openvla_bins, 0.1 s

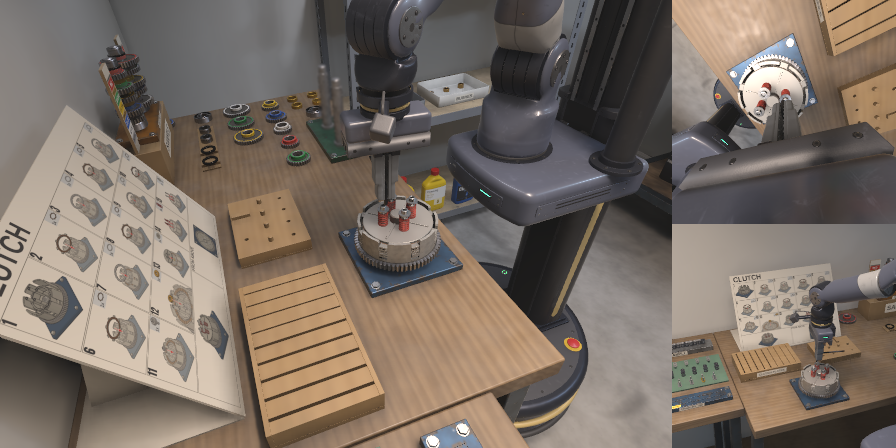R 72 -51 582, 8 78 62, -98 16 -9, 4. Base. Camera 1344, -8 -78 -63

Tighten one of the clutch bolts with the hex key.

128 129 128 124 92 100 1 128 128 128
